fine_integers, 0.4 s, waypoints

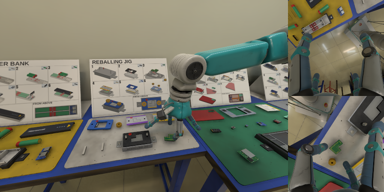R 337 -251 55, 2 3 -100, 88 -47 0, 53, tips 0 -33 123, 92 0 112, 0 33 123, -92 0 112. L 404 273 270, 0 0 -100, 0 -100 0, 126, tips 0 73 123, 73 0 123, 0 -73 123, -73 0 123. Base. Camera 158 -42 314, 79 -41 -45, -46 -89 0
33741,-25096,5462,-26746,-16134,-456,5310,0,-3301,12280,9246,0,11182,0,3349,12304,-9218,0,11206,40433,27325,26962,-31416,1,31,12610,0,7273,12311,7281,0,12308,0,-7280,12308,-7280,0,12308,0,0,0

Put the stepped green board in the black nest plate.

33839,-25322,2616,-26689,-15347,-1463,4369,0,-2900,12280,9693,0,10758,0,2849,12304,-9599,0,10814,40456,27333,26955,-31416,-1,17,12610,0,7274,12311,7281,0,12307,0,-7280,12308,-7280,0,12308,-43,0,0
